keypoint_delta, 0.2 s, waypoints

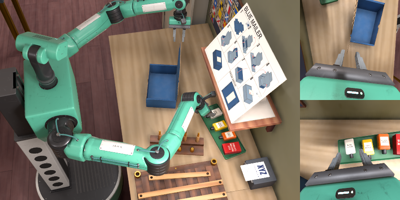R 291 1429 924, 55 80 25, 40 0 -92, 59. L 141 1276 1278, -1 95 -30, -100 1 7, 35. Base. Camera 2373, -1 82 57, 100 1 0

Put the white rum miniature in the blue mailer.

R513507506491507497492507498 L500500500 B500500500
